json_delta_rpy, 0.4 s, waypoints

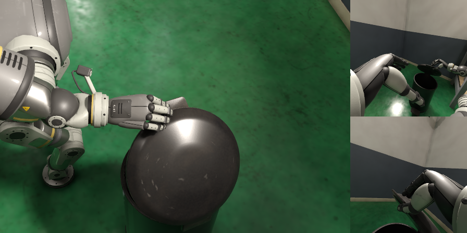R 419 -371 551, 77 15 -62, 60 -50 63, 20, tips 12 10 105, 17 40 105, 3 44 105, -10 43 103, -23 44 92. L 406 45 679, -35 -73 -58, -81 55 -21, 81, tips 13 10 103, 18 -89 104, 3 -89 105, -11 -90 102, -24 -88 86. Camera 272 -863 1236, 19 55 -81, 97 -25 5

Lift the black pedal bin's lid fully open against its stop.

{"right": {"position": {"x": 5.4, "y": -51.5, "z": 31.9}, "rotation": {"roll": 9.7, "pitch": 2.6, "yaw": -12.0}, "grip": 0.00, "thumb": {"thumb_x": 1.1, "thumb_y": 18.3, "thumb_z": -2.1}, "index": {"index_x": -1.0, "index_y": -6.6, "index_z": -2.2}, "middle": {"middle_x": 0.0, "middle_y": 0.0, "middle_z": -1.0}, "ring": {"ring_x": 0.0, "ring_y": -3.7, "ring_z": 0.0}, "little": {"little_x": 0.0, "little_y": -5.0, "little_z": 0.0}}, "left": {"position": {"x": 0.0, "y": 0.1, "z": 0.0}}}
